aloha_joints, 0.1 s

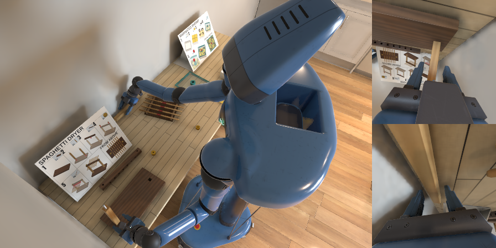R joints 18 45 40 36 -74 -101, 729 -289 27, 37 48 -80, -92 31 -24, 52. L joints 51 -8 124 50 -89 123, 435 382 119, 78 -25 -58, 31 95 1, 50. Torso joints 690. Base. Camera 125 571 1234, 12 -58 -81, -97 -25 4
[0.886, -0.139, 2.171, 0.866, -1.560, 2.148, 0.54, 0.307, 0.780, 0.696, 0.633, -1.285, -1.757, 0.55, 0.690, 0.000, 0.000, 0.000]

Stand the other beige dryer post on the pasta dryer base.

[0.886, -0.139, 2.171, 0.866, -1.560, 2.148, 0.54, 0.307, 0.783, 0.690, 0.634, -1.282, -1.759, 0.12, 0.690, 0.000, 0.000, 0.000]
